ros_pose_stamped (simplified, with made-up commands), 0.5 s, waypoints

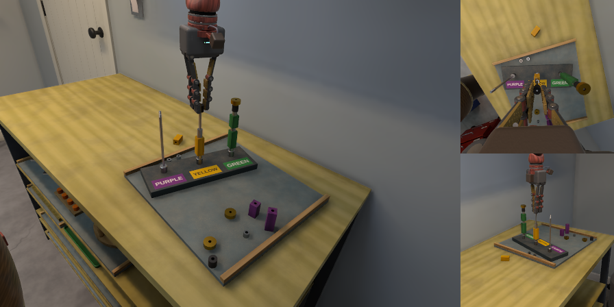R 641 -163 218, 0 0 -100, 87 -50 0, 15. Base. Camera 107 -547 496, 74 40 -54, 51 -85 8
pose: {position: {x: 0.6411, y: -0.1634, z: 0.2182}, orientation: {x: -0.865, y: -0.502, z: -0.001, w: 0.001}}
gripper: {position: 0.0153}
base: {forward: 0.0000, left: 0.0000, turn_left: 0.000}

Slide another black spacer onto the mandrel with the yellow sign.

pose: {position: {x: 0.6409, y: -0.1640, z: 0.2116}, orientation: {x: -0.865, y: -0.502, z: -0.002, w: 0.001}}
gripper: {position: 0.0118}
base: {forward: 0.0001, left: 0.0000, turn_left: 0.000}
